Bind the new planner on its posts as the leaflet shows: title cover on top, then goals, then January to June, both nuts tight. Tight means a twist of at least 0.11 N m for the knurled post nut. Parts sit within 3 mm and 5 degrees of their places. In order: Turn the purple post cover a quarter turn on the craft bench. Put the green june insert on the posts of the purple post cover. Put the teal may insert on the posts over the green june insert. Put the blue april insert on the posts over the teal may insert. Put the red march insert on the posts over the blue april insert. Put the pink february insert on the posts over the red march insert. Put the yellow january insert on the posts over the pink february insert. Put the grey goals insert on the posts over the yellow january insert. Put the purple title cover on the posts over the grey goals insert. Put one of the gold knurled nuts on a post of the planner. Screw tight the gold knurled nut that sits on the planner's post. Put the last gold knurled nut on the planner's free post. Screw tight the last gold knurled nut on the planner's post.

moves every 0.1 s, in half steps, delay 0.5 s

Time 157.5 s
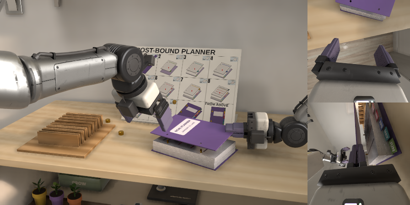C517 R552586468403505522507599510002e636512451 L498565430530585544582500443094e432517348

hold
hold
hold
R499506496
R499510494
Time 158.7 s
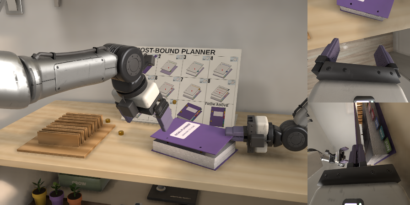C517 R552589467403505522507599510002e635514450 L498565430530585544582500443094e432517348

R500504500
R500498498507500495500
R497490496512500490500
R500490498511500492500
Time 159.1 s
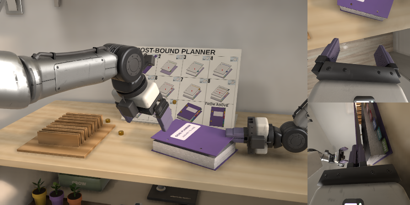C517 R552590467403505522507599510002e634515450 L498565430530585544582500443094e432517348

hold
hold
hold
R500500500500500500515
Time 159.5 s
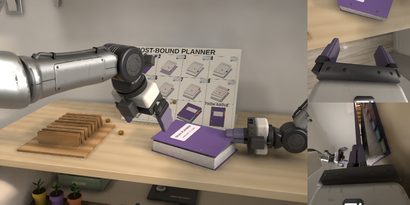C517 R552590467403506522508599512002e634515450 L498565430530585544582500443094e432517348

R500500500500500500511
hold
hold
hold
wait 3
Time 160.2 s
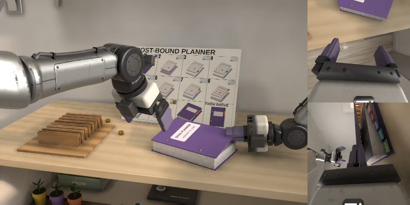C517 R552589467403509522512598516002e636513450 L498565430530585544582500443094e432517348

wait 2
R502500500 L498500502500500500460
R514500498 L495504515498502502460
R532500496 L489510532495504507460
R554500497500500498500 L480520560492506510500
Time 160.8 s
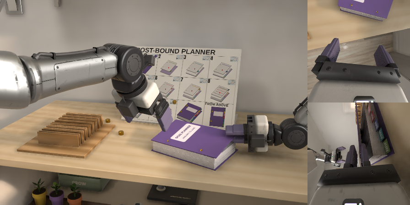C517 R552589467403508522512598516013e636513450 L498565430530585544582500443094e432517348

R565498499497500496500 L470528582486506513460
R547498500490502492500 L462530598484506515460
R518496501486502488500 L463530602482506515460
R502496498483502485500 L461532602482506515467
R500496498483502485500 L461532602482508515500
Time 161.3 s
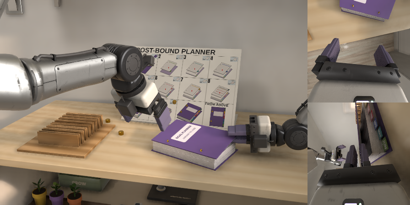C517 R555589467403508522512598516013e637512449 L497566433529586542581501442090e432519351

R500496500481502485500 L461532602482508513500
R498496500483502485487 L463530600482506513500
R484498503486502488500 L461530602482506513500
R468502504490500492500 L463530600482506513500
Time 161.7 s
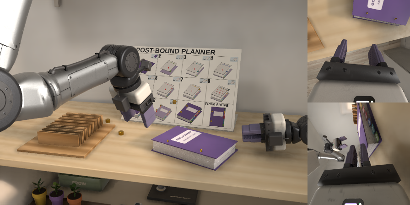C517 R564588466404515522517598510013e641507450 L490572452522592532579503438054e434533370

R452506506495500495500 L461530598484506513500
R448508507 L464528594484506513500
R462514505 L470524581486508511500
R478520502 L477518565489508508500
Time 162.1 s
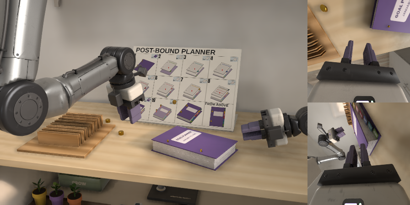C517 R564588466406528521528596498013e644502452 L483578473514597519575502434030e435542394

R492522501 L483512544493504505500
R498518500 L490508526495500505500
R500512502 L496504511
R498508500 L499502504
